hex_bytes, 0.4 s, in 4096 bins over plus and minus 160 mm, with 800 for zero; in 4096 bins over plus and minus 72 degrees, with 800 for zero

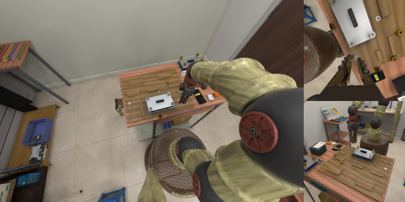R 208 648 360, 1 100 0, 11 0 99, 20. Camera 763, 0 88 47, 100 0 0

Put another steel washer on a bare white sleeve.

A9B799837800800800DD1
